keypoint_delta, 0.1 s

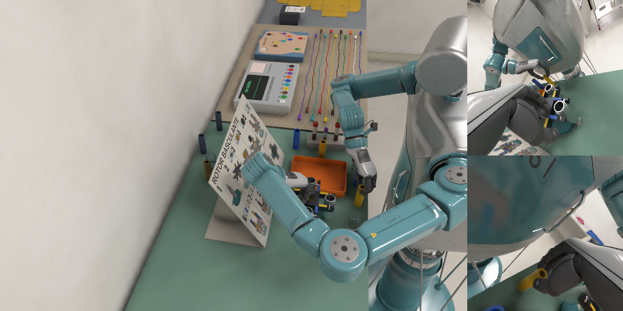R 352 932 834, 1 100 -3, 22 -3 -97, 18, tips 15 30 125, 24 63 126, 6 63 125. L 126 872 730, 3 100 2, -83 4 -55, 37, tips 15 -21 124, 24 -72 125, 6 -73 125. Base. Camera 1020, -4 68 73, 100 6 0

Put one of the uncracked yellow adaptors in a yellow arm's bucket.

R500500500504499483496501517t501515495i499495498m499494497 L459497505495500497503500502t500500500i500500500m500500500 B500500500
